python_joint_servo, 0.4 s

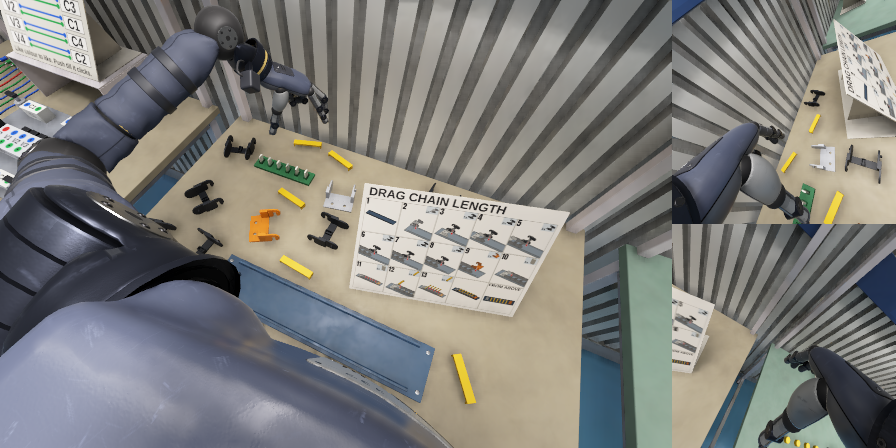R joints 92 98 -81 120 -100 65 -155, 440 -440 423, 0 0 -100, 100 0 0, 96, tips 15 -12 123, 21 106 124, 4 106 125, -13 107 122, -28 104 102. L joints 15 65 -4 104 81 -72 -19, 495 389 323, 0 0 -100, -82 57 0, 96, tips 15 12 123, 23 -106 124, 6 -106 125, -10 -40 66, -21 -39 60. Torso joints 924. Base. Camera 107 37 759, 43 28 -86, 55 -84 0
right.servo_j([1.602, 1.703, -1.419, 2.092, -1.741, 1.137, -2.709])
right.gripper.move(0.096)
right.move_thumb(0.015, -0.012, 0.123)
right.move_index(0.021, 0.106, 0.124)
right.move_middle(0.004, 0.106, 0.125)
right.move_ring(-0.013, 0.107, 0.122)
right.move_little(-0.028, 0.104, 0.102)
left.servo_j([0.269, 1.135, -0.076, 1.823, 1.416, -1.261, -0.336])
left.gripper.move(0.096)
left.move_thumb(0.015, 0.012, 0.123)
left.move_index(0.023, -0.106, 0.124)
left.move_middle(0.006, -0.106, 0.125)
left.move_ring(-0.010, -0.040, 0.066)
left.move_little(-0.021, -0.039, 0.060)
torso.move(0.924)
base.move(0.000, 0.000, 0.000)

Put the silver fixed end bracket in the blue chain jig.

right.servo_j([1.602, 1.702, -1.419, 2.091, -1.741, 1.137, -2.709])
left.servo_j([0.402, 0.902, -0.298, 1.528, 1.392, -1.232, -0.793])
left.move_middle(0.005, -0.106, 0.125)
left.move_little(-0.020, -0.038, 0.060)
